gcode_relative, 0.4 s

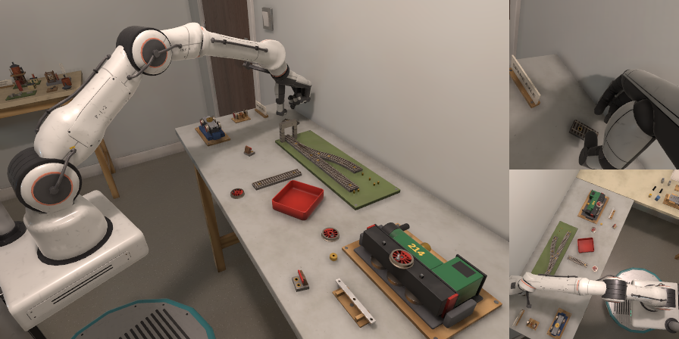R 892 30 48, 3 4 -100, 99 11 3, 20, tips 24 37 155, 24 96 156, 9 62 105, -14 57 93, -31 55 84. Base. Camera 7 -746 541, 56 64 -54, 71 -70 -8

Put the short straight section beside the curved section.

G91 G1 X2.3 Y5.2 Z-19.0 A0.0 B0.0 C0.0 S20.7
